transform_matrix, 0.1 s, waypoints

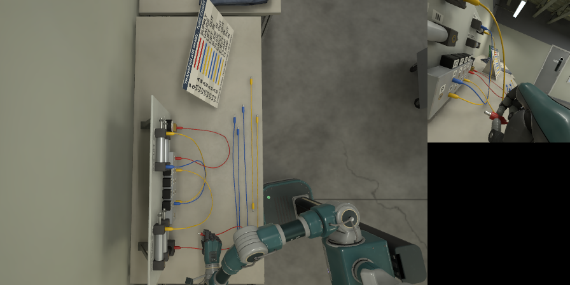R 571 -134 124, 16 -54 -82, -35 -81 46, 1, tips 20 34 107, 19 54 109, 6 45 63, -10 42 56, -21 38 54. Camera 467 -436 1320, -1 -7 -100, -98 18 0
matrix: 0.923 -0.350 0.163 0.571 -0.213 -0.814 -0.541 -0.134 0.322 0.465 -0.825 0.124; gripper: 0.001; thumb: 0.020 0.034 0.107; index: 0.019 0.054 0.109; middle: 0.006 0.045 0.063; ring: -0.010 0.042 0.056; little: -0.021 0.038 0.054

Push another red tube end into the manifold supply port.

matrix: 0.937 -0.289 0.195 0.611 -0.137 -0.820 -0.556 -0.192 0.321 0.494 -0.808 0.094; gripper: 0.000; thumb: 0.021 0.056 0.093; index: 0.025 0.031 0.091; little: -0.020 0.038 0.054
